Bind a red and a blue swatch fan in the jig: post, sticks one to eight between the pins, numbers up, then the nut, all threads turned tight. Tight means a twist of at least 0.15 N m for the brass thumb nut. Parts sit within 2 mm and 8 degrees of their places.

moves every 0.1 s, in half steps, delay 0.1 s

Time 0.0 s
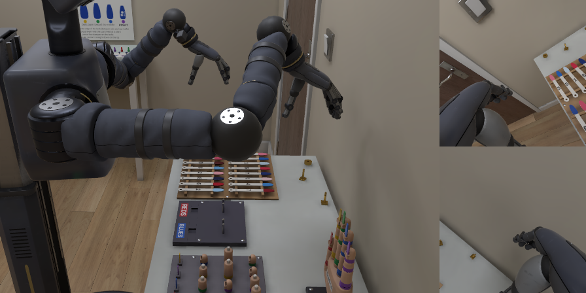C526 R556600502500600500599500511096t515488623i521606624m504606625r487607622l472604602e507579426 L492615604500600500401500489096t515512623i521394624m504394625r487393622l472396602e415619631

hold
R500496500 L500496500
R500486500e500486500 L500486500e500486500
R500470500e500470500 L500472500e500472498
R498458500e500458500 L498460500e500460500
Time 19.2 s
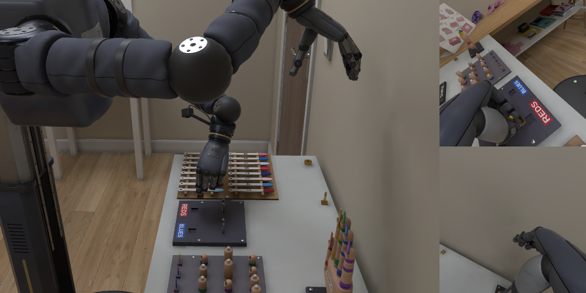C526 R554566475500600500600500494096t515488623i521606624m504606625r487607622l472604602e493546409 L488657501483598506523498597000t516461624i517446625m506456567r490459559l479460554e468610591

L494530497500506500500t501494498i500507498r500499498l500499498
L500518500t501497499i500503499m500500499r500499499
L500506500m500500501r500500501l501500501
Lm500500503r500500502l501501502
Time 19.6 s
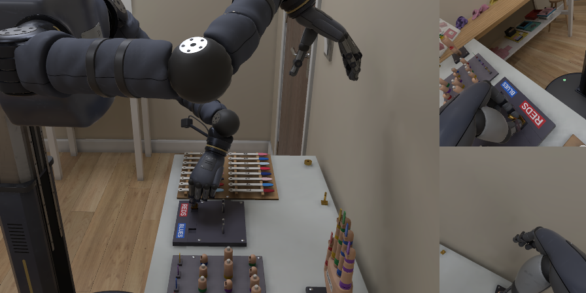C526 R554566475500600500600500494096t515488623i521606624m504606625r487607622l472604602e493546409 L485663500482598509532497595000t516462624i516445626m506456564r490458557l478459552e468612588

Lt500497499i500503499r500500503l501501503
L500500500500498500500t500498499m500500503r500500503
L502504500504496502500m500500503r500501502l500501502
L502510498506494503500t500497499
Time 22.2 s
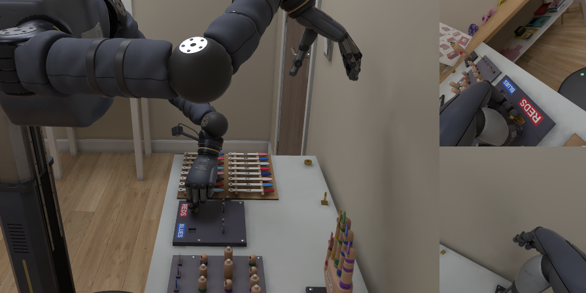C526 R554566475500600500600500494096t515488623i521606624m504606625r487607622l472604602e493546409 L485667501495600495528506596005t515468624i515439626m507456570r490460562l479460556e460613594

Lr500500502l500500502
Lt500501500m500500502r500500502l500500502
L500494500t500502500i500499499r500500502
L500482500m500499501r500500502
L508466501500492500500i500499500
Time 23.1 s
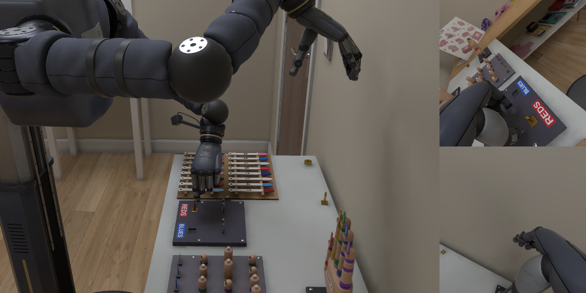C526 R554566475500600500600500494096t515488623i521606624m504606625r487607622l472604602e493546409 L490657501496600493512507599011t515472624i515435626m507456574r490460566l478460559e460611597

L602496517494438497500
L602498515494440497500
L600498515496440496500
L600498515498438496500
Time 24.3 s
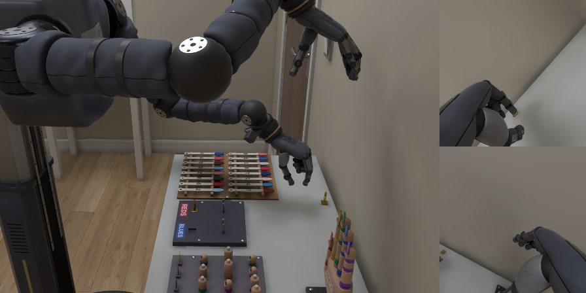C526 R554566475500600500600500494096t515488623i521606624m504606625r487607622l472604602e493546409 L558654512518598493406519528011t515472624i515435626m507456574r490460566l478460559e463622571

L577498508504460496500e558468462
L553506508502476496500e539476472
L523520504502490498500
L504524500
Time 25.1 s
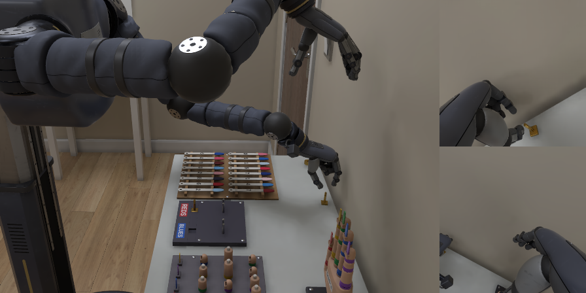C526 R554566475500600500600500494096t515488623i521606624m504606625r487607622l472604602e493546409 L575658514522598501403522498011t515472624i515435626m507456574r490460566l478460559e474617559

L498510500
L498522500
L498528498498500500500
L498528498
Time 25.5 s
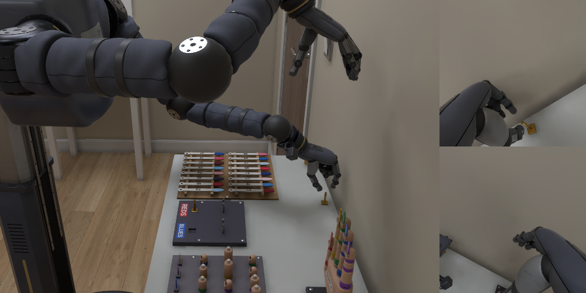C526 R554566475500600500600500494096t515488623i521606624m504606625r487607622l472604602e493546409 L575660514522598501402522498011t515472624i515435626m507456574r490460566l478460559e473617559

L498526500
L498524500
L498520500
L500516500t500496500i500505500
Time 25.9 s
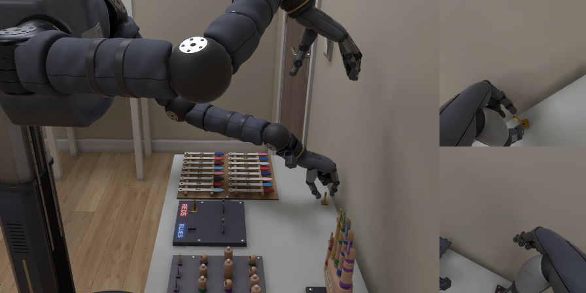C526 R554566475500600500600500494096t515488623i521606624m504606625r487607622l472604602e493546409 L575666514522598500402522498011t515472624i515435626m507456574r490460566l478460559e473618558

hold
Lt500496500i501506500
Lt500496500i501506500
hold
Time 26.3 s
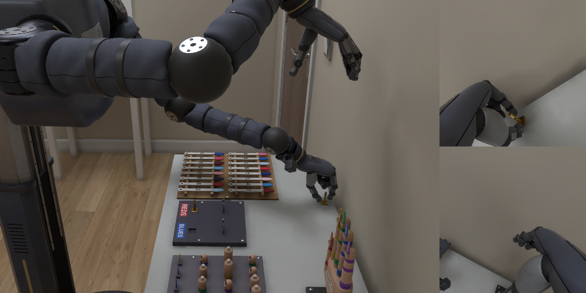C526 R554566475500600500600500494096t515488623i521606624m504606625r487607622l472604602e493546409 L575668514522598500402522498005t515468624i516440626m507456574r490460566l478460559e472618557

Lt500497500
Lt500496500
Lt500498500i500504499
Lt500494498i501508497m500500498r500500498l501500499
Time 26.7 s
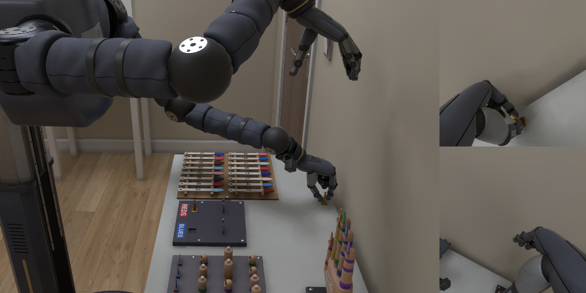C526 R554566475500600500600500494096t515488623i521606624m504606625r487607622l472604602e493546409 L575668514522598500403522498000t515464624i516444626m507456574r490460566l478460559e472618557

L500492500t501491497i502513496m500500497r500500497l501500497
L498480500i502510497m500500497
L488460497500510500500t501491497m500500497r500500497
L473444491498520504500t501493497i501507497m500500497r500500497l500500498
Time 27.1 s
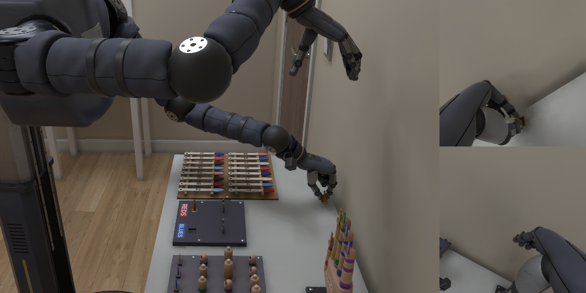C526 R554566475500600500600500494096t515488623i521606624m504606625r487607622l472604602e493546409 L575666514522598500403522498000t515463624i517447625m507456571r490460564l479460557e472618558

L448448482499530508500t500495498i500505498m500500497l500500498e490498555
L425460472497540508500t500496499i500503499m500500497r500500497l500500498e483500562
L412476465497542510500t501493498i501505498m500500497l500499498e478502559
L408488464499542510500t501490497i501508497m500500497r500499498l500499498
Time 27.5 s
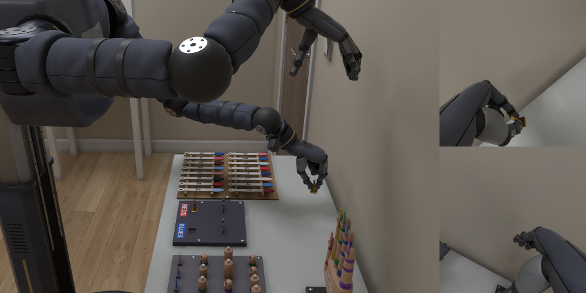C526 R554566475500600500600500494096t515488623i521606624m504606625r487607622l472604602e493546409 L564655510518598495404518519000t515464624i516447625m507456568r490460560l479460555e470618569

L408496464499544510500t501491497m500500497r500499498l500499498
L407500462499544512500l500499498
L409500462501542512500m500499498r499499498
L409500462501542510500
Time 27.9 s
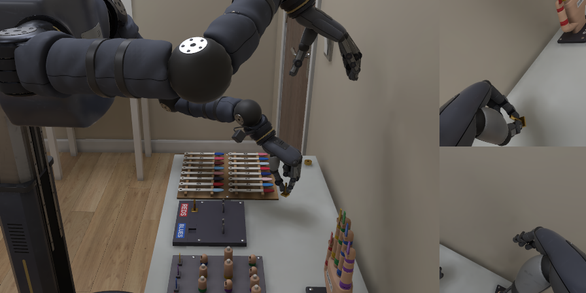C526 R554566475500600500600500494096t515488623i521606624m504606625r487607622l472604602e493546409 L543654501508599490414512549000t515463624i516447625m507456564r491459558l478459552e466618578

L407500462501542510500
L407500462503542510500r500499499
L409500462505542510500
L409500462505542510500
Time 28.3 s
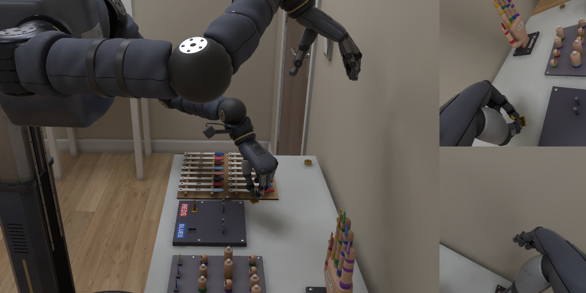C526 R554566475500600500600500494096t515488623i521606624m504606625r487607622l472604602e493546409 L522654493498600491433505574000t515463624i516447625m507455563r490458557l478459551e464617582

L409502460505542510500
L409502460505542510500
L409506462507542507500
L412512463507540507500
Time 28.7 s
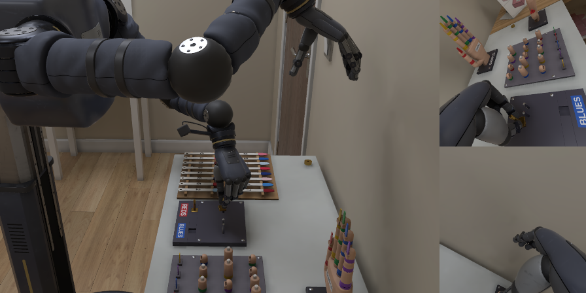C526 R554566475500600500600500494096t515488623i521606624m504606625r487607622l472604602e493546409 L501654484490599498460498591000t515463624i516447625m507455563r490458556l478459551e466617580

L430520469505532506500
L451528479504522504500
L475532489
L492528497
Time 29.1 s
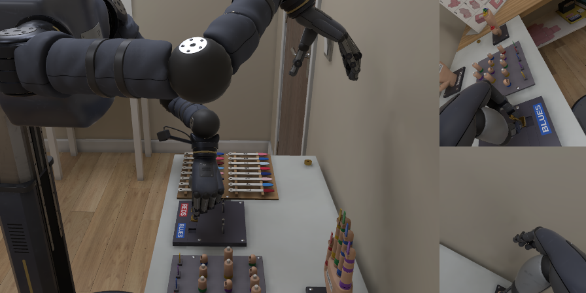C526 R554566475500600500600500494096t515488623i521606624m504606625r487607622l472604602e493546409 L486659478487599505484492598000t515463624i516447625m507455563r490458556l478459551e467619575

L500518500
hold
L500500500
hold
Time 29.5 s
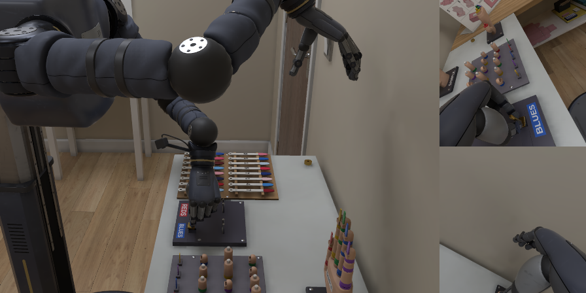C526 R554566475500600500600500494096t515488623i521606624m504606625r487607622l472604602e493546409 L485663478486599506484492598000t515463624i516447625m507455563r490458556l478459551e465620574

hold
L500504502496492496500
L500508502493484493500
L500510502495488494500
L500508500
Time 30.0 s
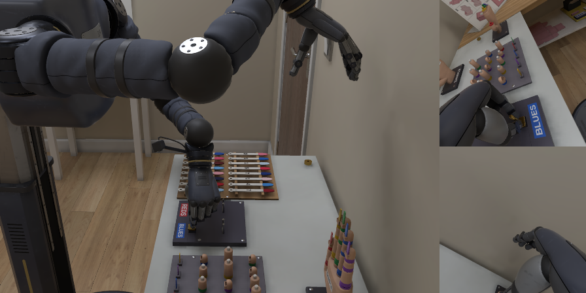C526 R554566475500600500600500494096t515488623i521606624m504606625r487607622l472604602e493546409 L485664478489599502477496597000t515463624i516447625m507455563r490458556l478459551e462621576

L504504496
L505502493
L502502498496500496500
L498504502491500491500
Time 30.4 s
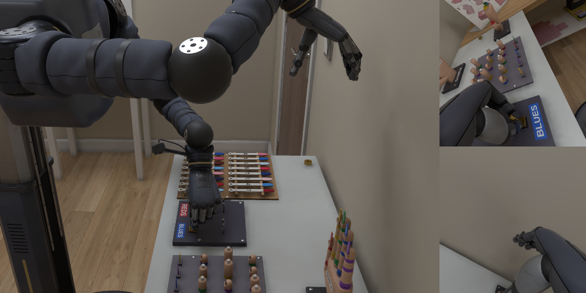C526 R554566475500600500600500494096t515488623i521606624m504606625r487607622l472604602e493546409 L486665477490599501477497597000t515463624i516447625m507455563r490458556l478459551e462621576

L495504507487500487500
L493504507484500486500
L493504507484500484500t502491498
L495504507486498485500
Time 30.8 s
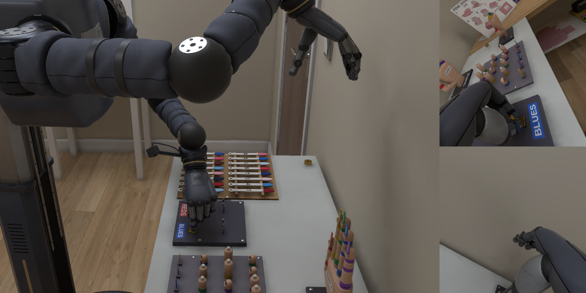C526 R554566475500600500600500494096t515488623i521606624m504606625r487607622l472604602e493546409 L485666478499600491477509597000t515463624i516447625m507455563r490458556l478459551e457622581

L496502502
L498502502498500498500t502493498i501507498
Lt502495498i501505498
Lt501497499i500503499m500501502r500500501l500500501
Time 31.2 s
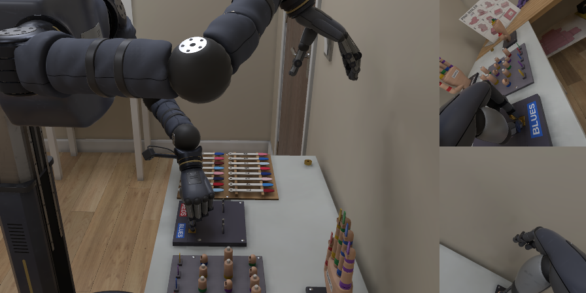C526 R554566475500600500600500494096t515488623i521606624m504606625r487607622l472604602e493546409 L484666478505599486477515596000t516463624i516446625m507455563r490458556l478459551e453622584

Lt500498499i500502499
Lt500499500i500501500m500500501
Lt500501500i500499500m500499499r500500499l500500499
Lt500502500i500499500
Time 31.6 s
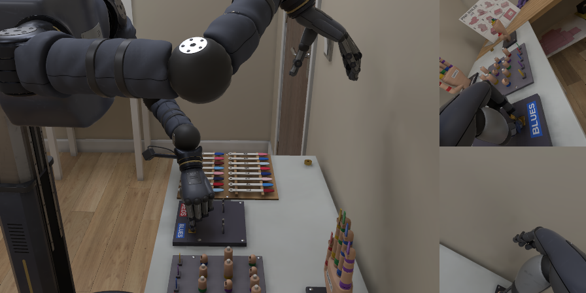C526 R554566475500600500600500494096t515488623i521606624m504606625r487607622l472604602e493546409 L484666478505599486477515596000t516464624i516445626m507455564r490458557l478459552e453622584

Lt500503500i500497500m500500499
Lt500504500i499496500m500500499
Lt500506500i499492500m500500502r500501504l501501504
Lt500504500m500501506l501501503
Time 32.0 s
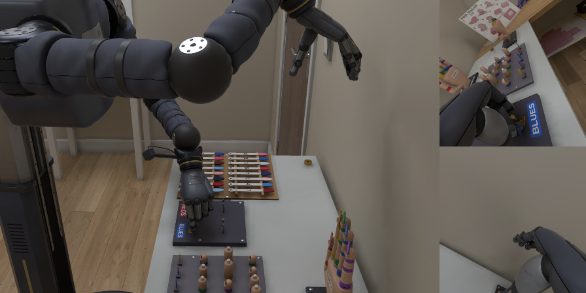C526 R554566475500600500600500494096t515488623i521606624m504606625r487607622l472604602e493546409 L484666478505599486477515596004t516467624i516442626m507455563r490458556l478459551e453622584

Lm500501505r500501507l501502506
Lm499501507r500501505l500500503
L500498500r500501505l500500503
L500488500m500501504r500500502l500500502
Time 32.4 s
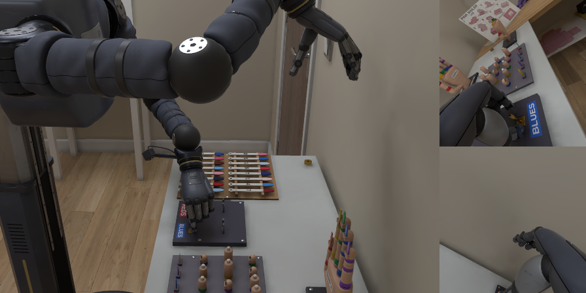C526 R554566475500600500600500494096t515488623i521606624m504606625r487607622l472604602e493546409 L484666478505599486477515596009t516470624i515436626m506456571r490460564l478460557e453622584

L500474500m500500502r500500502
L500452500500502500500m500500502
L505436508502504500500l500500501
L522442534502506500500
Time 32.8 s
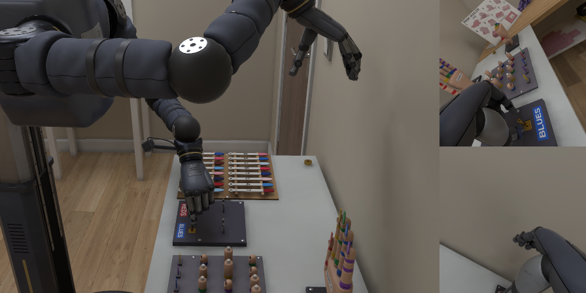C526 R554566475500600500600500494096t515488623i521606624m504606625r487607622l472604602e493546409 L484658479505599486478515596009t516470624i515436626m506457574r490460566l478460558e454622584

L541462562502508502500t499498501i500502500l501501501
L553482579502510502500t500497500i501505499m500500499r500500499
L555494585502510502500t500499500i500502500m500499500r499500500
L558500586502508502500m500500501r499500500
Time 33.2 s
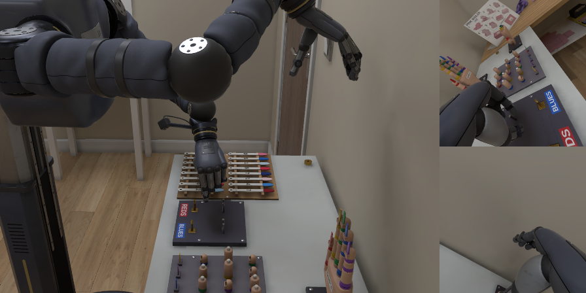C526 R554566475500600500600500494096t515488623i521606624m504606625r487607622l472604602e493546409 L494651493503599487484513598006t515469624i516439625m506457574r490460566l479461560e461613594

L557500584500508502500m500500501r500500501
L557500584502508502500
L557500584502508500500
L555500585502508500500
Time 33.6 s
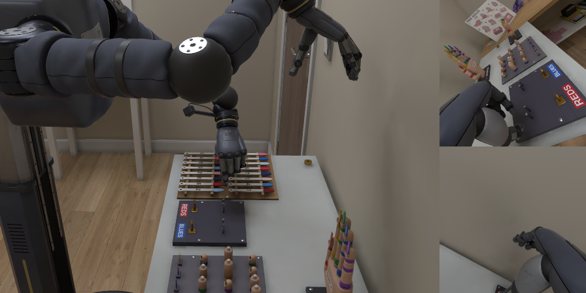C526 R554566475500600500600500494096t515488623i521606624m504606625r487607622l472604602e493546409 L506651511502599488490512599007t515469624i515438626m506456575r490460567l479461560e463601606

L555502585502508502500
L557500584502510502500r500500499
L553504581502510500500
L546522567502508500500
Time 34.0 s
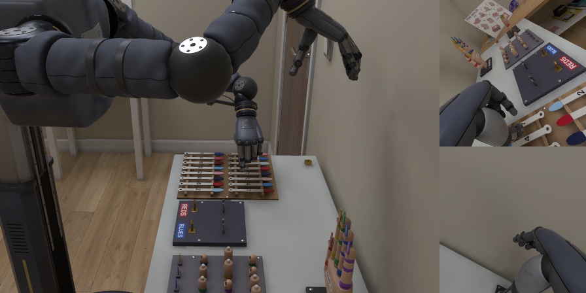C526 R554566475500600500600500494096t515488623i521606624m504606625r487607622l472604602e493546409 L519651531500599489497511599007t515469624i515438626m506456575r490460566l479461560e463595611

L534540551504506500500
L517546526502506500500
L505540508
L500524500
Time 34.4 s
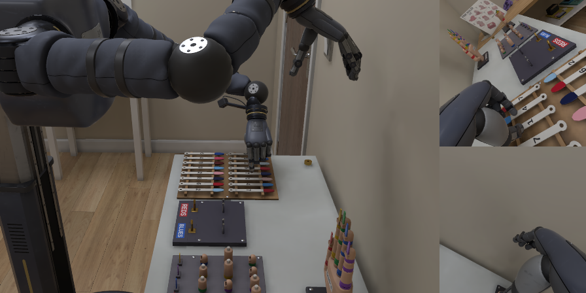C526 R554566475500600500600500494096t515488623i521606624m504606625r487607622l472604602e493546409 L525660540500600490501510600007t515469624i515438626m506456575r490460566l479461560e464596610

L500508498502500500500
hold
hold
L500514500
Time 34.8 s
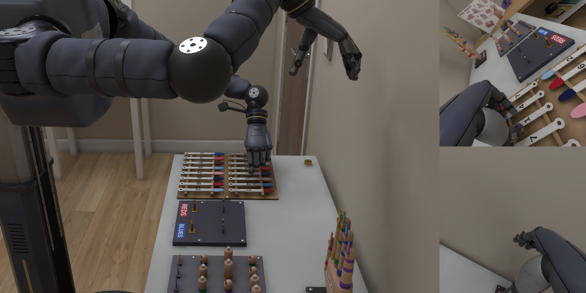C526 R554566475500600500600500494096t515488623i521606624m504606625r487607622l472604602e493546409 L525662540500600491501509600007t515469624i515438626m506456575r490460566l479461560e464598608

L500530500
L498530498
L500522498
hold
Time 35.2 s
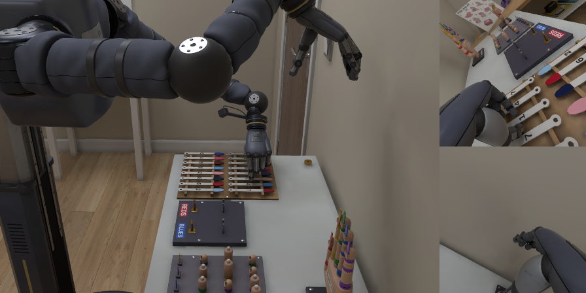C526 R554566475500600500600500494096t515488623i521606624m504606625r487607622l472604602e493546409 L525667539500600491501509600007t515469624i515438626m506456575r490460566l479461560e464599607

hold
L498500500
Lt500496500i501506500
L500500500
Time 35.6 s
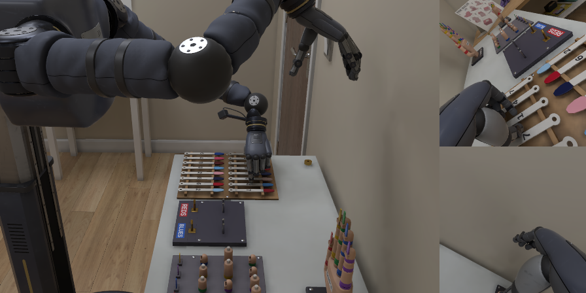C526 R554566475500600500600500494096t515488623i521606624m504606625r487607622l472604602e493546409 L525668539500600491501509600006t515469624i515438626m506456575r490460566l479461560e464600606

Lt500496500i501506500
Lt499500500i500502499
Lt500498499i500503498m500500498r500500499l500499499
Li500503499
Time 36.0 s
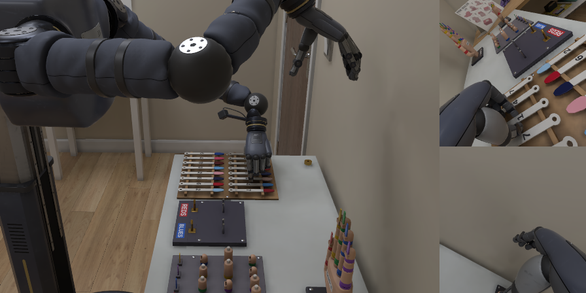C526 R554566475500600500600500494096t515488623i521606624m504606625r487607622l472604602e493546409 L525668539500600491501509600003t515467625i516443626m506456575r490460566l479461560e464600606

L500494500m500500497r500500498l500499498
L500486500i500502500e503488508
L500466500
L498442498
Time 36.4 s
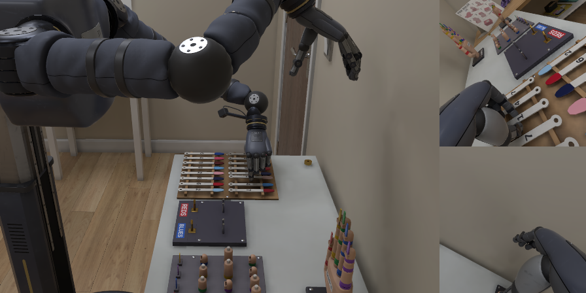C526 R554566475500600500600500494096t515488623i521606624m504606625r487607622l472604602e493546409 L525666539500600491501509600002t515467624i516443626m506456572r490460564l479460558e464599607

L485436477500500498500
L464454448
L448474425
L443490416500500498500
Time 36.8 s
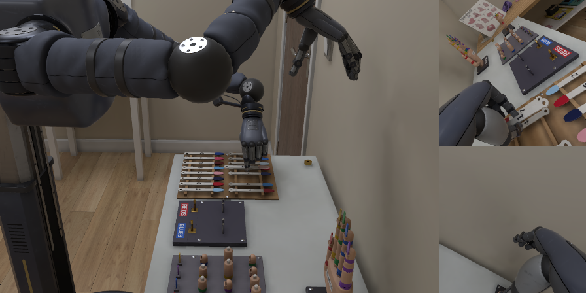C526 R554566475500600500600500494096t515488623i521606624m504606625r487607622l472604602e493546409 L520654532501600491501509600002t515467624i516443626m506456572r490460564l479460557e464595610

L442498412
L440500410
L442502414500500498500
L445506419
